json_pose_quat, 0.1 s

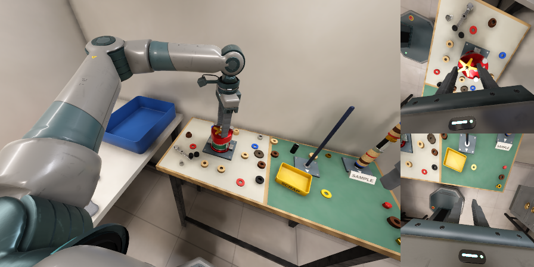R 435 -246 1048, 0 0 -100, 8 -100 0, 29. L 587 163 919, 0 0 -100, 84 55 0, 59. Base. Camera 129 36 1319, 66 33 -67, 44 -90 0
{"right": {"position": [0.435, -0.246, 1.048], "rotation": [0.001, -0.999, -0.038, 0.000], "gripper": 0.029}, "left": {"position": [0.587, 0.163, 0.919], "rotation": [0.002, -0.476, -0.879, -0.001], "gripper": 0.059}, "base": [0.000, 0.000, 0.000]}

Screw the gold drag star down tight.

{"right": {"position": [0.435, -0.246, 1.047]}, "left": {"position": [0.588, 0.162, 0.919], "rotation": [-0.001, -0.480, -0.877, 0.002], "gripper": 0.074}}
